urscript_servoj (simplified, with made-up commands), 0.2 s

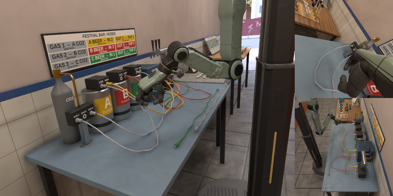R joints -48 -8 126 -25 -86 16, 410 248 996, 11 -19 -98, 92 39 2, 8, tips 22 37 128, 23 76 131, 8 52 89, -14 48 80. Torso joints 788. Base. Camera 130 1064 1309, 32 -90 -31, -95 -31 -9
servoj([-0.8428, -0.1369, 2.1979, -0.4314, -1.4997, 0.2717])
rq_move(237)
set_thumb([0.022, 0.037, 0.128])
set_index([0.023, 0.076, 0.131])
set_middle([0.008, 0.052, 0.089])
set_ring([-0.014, 0.048, 0.080])
set_torso([0.788])
set_base([0.000, 0.000, 0.0000])

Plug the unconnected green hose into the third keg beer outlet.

servoj([-0.9453, -0.2323, 2.1918, -0.5184, -1.4294, 0.5937])
set_thumb([0.022, 0.036, 0.129])
set_middle([0.008, 0.052, 0.090])
set_ring([-0.014, 0.049, 0.079])
set_base([0.000, 0.000, -0.0005])
